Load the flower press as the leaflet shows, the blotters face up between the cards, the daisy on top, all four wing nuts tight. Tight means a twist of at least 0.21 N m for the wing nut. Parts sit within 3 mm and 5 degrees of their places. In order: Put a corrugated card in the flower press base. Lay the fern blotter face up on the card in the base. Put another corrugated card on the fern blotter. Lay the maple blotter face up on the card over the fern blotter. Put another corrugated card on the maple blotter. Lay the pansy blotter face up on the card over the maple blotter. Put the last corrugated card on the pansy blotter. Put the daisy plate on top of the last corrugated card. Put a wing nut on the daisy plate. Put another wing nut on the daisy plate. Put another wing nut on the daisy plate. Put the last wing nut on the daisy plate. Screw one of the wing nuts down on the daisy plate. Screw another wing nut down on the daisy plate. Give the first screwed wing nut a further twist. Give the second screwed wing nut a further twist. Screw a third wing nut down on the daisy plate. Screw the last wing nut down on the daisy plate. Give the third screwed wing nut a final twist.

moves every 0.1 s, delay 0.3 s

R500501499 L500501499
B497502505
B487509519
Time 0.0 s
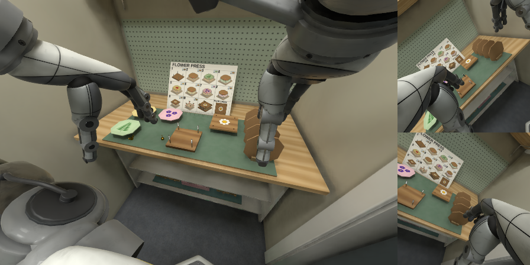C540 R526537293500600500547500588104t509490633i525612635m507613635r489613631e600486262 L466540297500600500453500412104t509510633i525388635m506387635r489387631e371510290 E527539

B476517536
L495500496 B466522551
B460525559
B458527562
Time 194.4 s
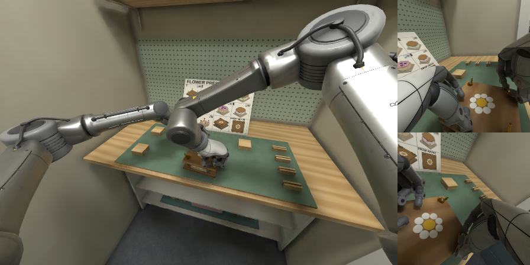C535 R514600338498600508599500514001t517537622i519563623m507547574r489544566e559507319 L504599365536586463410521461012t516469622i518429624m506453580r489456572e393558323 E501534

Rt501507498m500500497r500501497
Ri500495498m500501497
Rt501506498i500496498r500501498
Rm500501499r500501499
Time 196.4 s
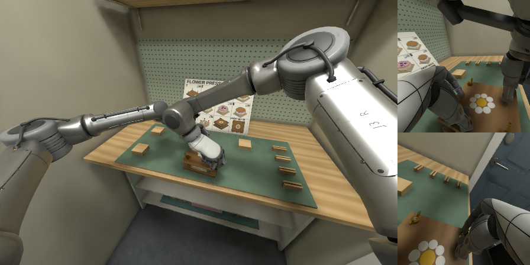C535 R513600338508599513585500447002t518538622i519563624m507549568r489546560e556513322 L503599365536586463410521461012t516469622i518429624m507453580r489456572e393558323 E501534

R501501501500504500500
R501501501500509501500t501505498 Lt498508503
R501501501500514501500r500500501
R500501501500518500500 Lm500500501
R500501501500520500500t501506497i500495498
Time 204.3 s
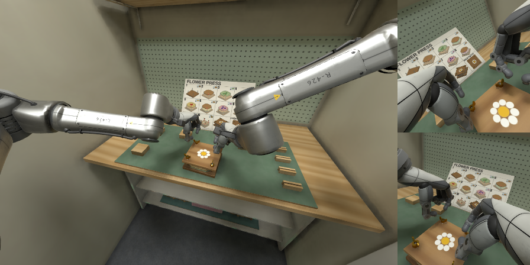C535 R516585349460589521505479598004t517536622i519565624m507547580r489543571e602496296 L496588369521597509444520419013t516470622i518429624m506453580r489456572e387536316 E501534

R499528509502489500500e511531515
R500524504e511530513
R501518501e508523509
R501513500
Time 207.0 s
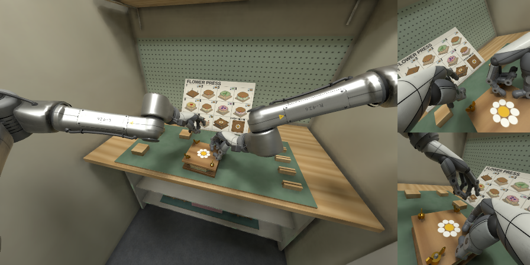C535 R516600355456589512472474592002t518538622i519565624m507547580r489543571e611511302 L496588370521597509444520420034t527408612i524353612m504362631r483394631e387537317 E501534

Rt498490504 Lt498511502i492535525m499534518r501519513
Lt496526494i489569531m500588511r503567514
Rt498489504 Lt495544480i492582520m501604475r507600481
Lt495542480i498566504m503574447r507582452
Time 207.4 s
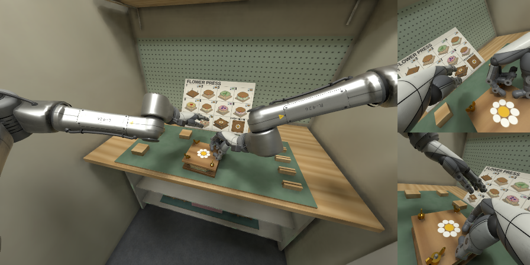C535 R516600355456589512472474592003t518537622i519565624m507547580r489543571e611511302 L496588370521597509444520420036t528404609i525358617m505346621r482354615e387537317 E501534

Lt496537476i503548498m502528455r505537446
Lt497532472i505536496
Rt498489504 Lt498531472i505533496m500501495
Lt498531470i503524497
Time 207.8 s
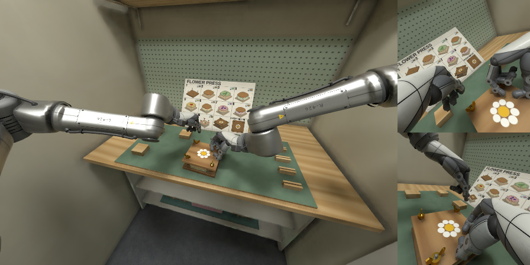C535 R516600355456589512472474592003t517537622i519565624m507547580r489543571e611511302 L496588370521597509444520420000t525420618i513411639m507452586r489457582e387537317 E501534

Lt499523471i501507498m500500502
Lt501498491i500470499m499493527r500502512
Rt498488504 Lt504470510i502434489m497452554r497483544
Lt507456506i509422470m498403539r493432555
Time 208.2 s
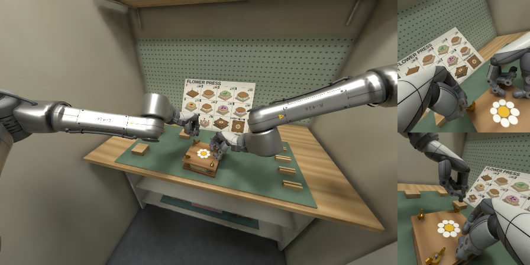C535 R516600355456589512472474592003t517537622i519565624m507547580r489543571e611511302 L496588370521597509444520420000t523445595i517435636m507453581r490457572e387537317 E501534

Lt507462496i509442467m499393499r492389520
Li508475481m500428475r495406490
Li505492492m501481488r499461484
Lt500498499i503501502m500504503r500494495
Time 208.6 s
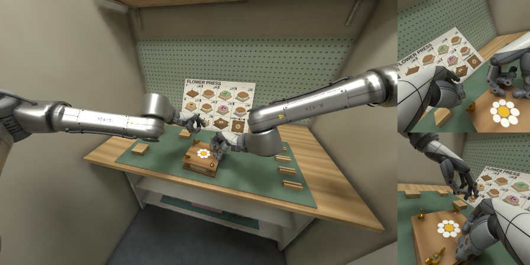C535 R516600355456589512472474592003t517537622i519565624m507547580r489543571e611511302 L496588370521597509444520420032t528406607i523353613m504363631r483394631e387537317 E501534

R500509499 Lt499504502i503511511m500543522r501521513
Rt498488504 Lt498509501i503519517m500596504r504574513
Lt498514500i503525519m501607457r507605475
Lt498513499i502520512m501571438r507582439
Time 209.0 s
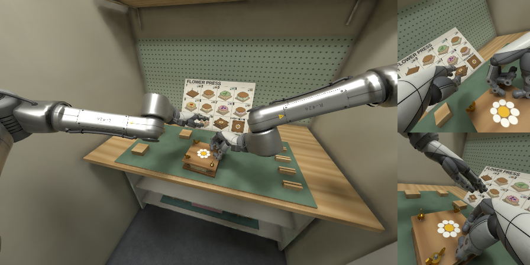C535 R516600355456589512472474592003t517537622i519565624m507547580r489543571e611511302 L496588370521597509444520420032t530399603i529349610m505352625r482355616e387537317 E501534

Lt499505496i501513507r504534442
Lt499505500i500507503m500501484
Rt498487505 Lt500502500i499505502r500500493
Lt500501501r499499496
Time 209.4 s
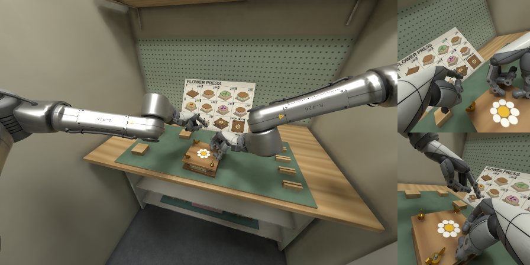C535 R516600355456589512472474592003t517537622i519565624m507547580r489543571e611511302 L496588370521597509444520420000t528412602i532376629m505458578r490461572e387537317 E501534

Lt500498499i500498499
Lt501494502i499487493m500499523r500502512
Lt502488502i499473483m500462559r499488548
Lt502485500i498471478m499399550r495435565
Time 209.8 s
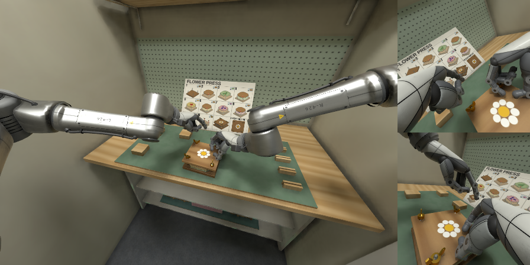C535 R516599355456589512472474592003t517537622i519565624m507547580r489543571e611511302 L496588370521597509444520420000t528413601i531380631m505457575r489459564e387537317 E501534

Lt502488497m499380509r492385528
Lr493398493
Lt501497498i500496495m500479488r497456484
Lt500500501i497506506m500504502r500493494
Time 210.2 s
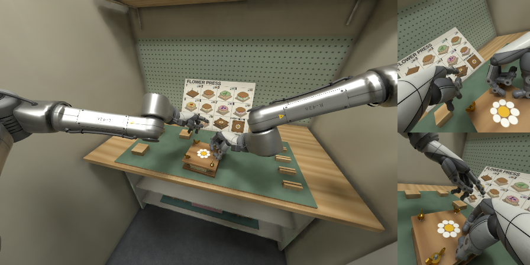C535 R516599355456589512472474592003t517537622i519565624m507547580r489543571e611511302 L496588370521597509444520420025t530399603i529349609m505367633r485400632e387537317 E501534

Lt498511502i490534525m499539520r501518511
Rt498486504 Lt496528498i489571532m500587505r503563514
Lt493548487i494588520m502600469r506597483
Lt494546485i498564505m503570449r507582450
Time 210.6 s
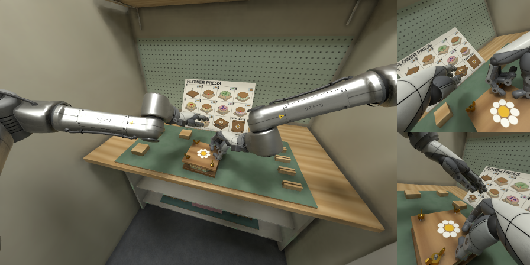C535 R516599355456589512472474592003t517537622i519565624m507547580r489543571e611511302 L496588370521597509444520420027t530398603i525356616m504352625r482356616e387537317 E501534

Li501539496m502525460
Li501516497m501504485
Lr501501493
Lt500502499i500503499m500500495r500500495
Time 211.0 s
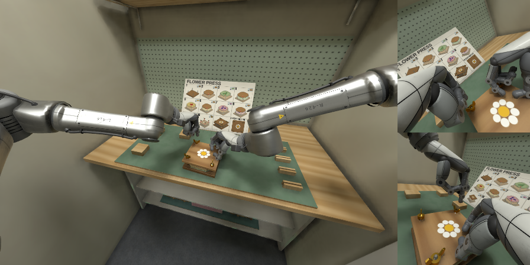C535 R516599355456589512472474592004t517536622i519565624m507547580r489543571e611511302 L496588370521597509444520420000t523448589i518441636m506453587r489456581e387537317 E501534

L499505498501500501500
R500510499 L498511496
R500511499 L498516496
R500512499 L499518497
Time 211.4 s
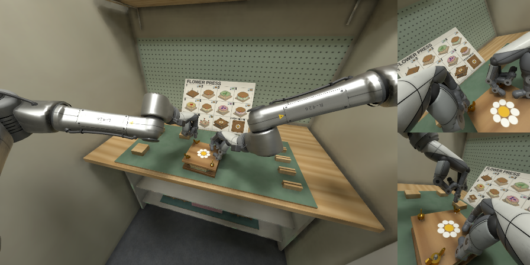C535 R516600355456589512472474592004t517536622i519565624m507547580r489543571e611511302 L496588369520597510444520420000t523452587i519449634m507453581r489457572e387537317 E501534

L500514499
L500507500
L495503503
Rt497485505 L491501507
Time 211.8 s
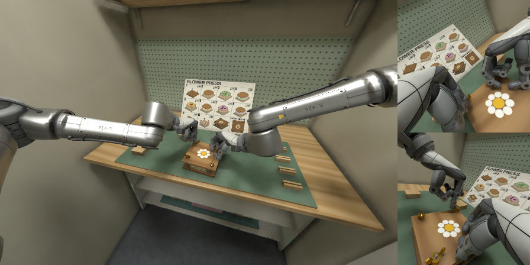C535 R516600355456589512472474592003t517537622i519565624m507547580r489543571e611511302 L496595368520597510444520420000t523452587i519450634m506453580r489457572e386542317 E501534

L493501512
L498501515
L505501514e510495506
L510501512e512497508
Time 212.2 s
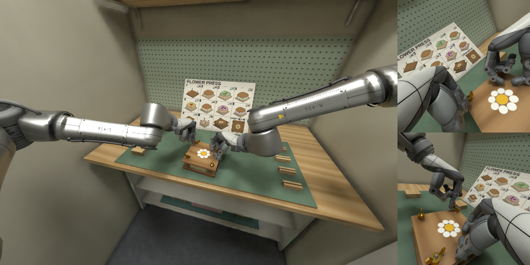C535 R516600355457589512472474592003t517537622i519565624m507547580r489543571e611511302 L493595371520597510444520420000t523452587i519450634m506453580r489457572e385542317 E501534

Rt497484505 L514501507
L515501502
L515500495501500500500i499496501
L514500490
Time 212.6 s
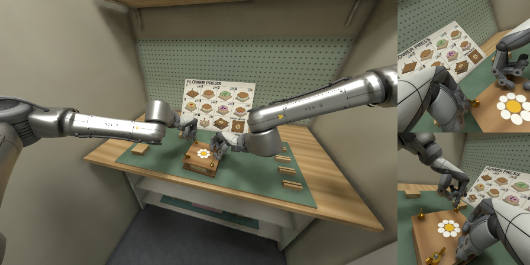C535 R516600355457589512472474592003t517537622i519565624m507547580r489543571e611511302 L497595376520598510444520420000t522453587i519452633m506453580r489457572e389541319 E501534

L509501485i499496501
L503501483i499495502
Rt497484506 L495502484i499496501
L490502487i500497501
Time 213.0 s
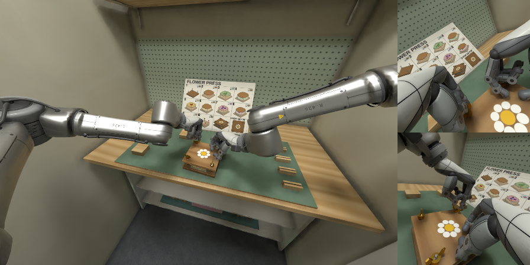C535 R516600355456589512472474592003t517536622i519565624m507547580r489543571e610511302 L501595373520597511444520420000t522453587i519449634m506453580r489457572e392543321 E501534

L486502493i501500500
L484501499i500501500
L485501505i500503499
L487501510i500503499e496493495
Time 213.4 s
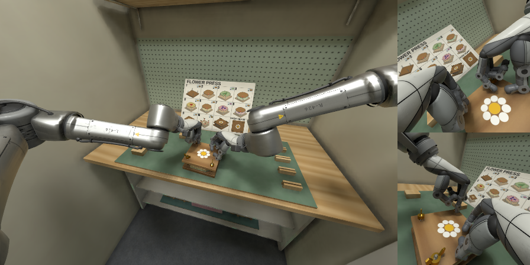C535 R516600355456589512472474592003t517537622i519565624m507547580r489543571e610511302 L498595368520597511444521420000t523452587i518444636m506453580r489457572e388543319 E501534

Rt497483505 L492501515
L498501516i500502499
L505501515
L510501512
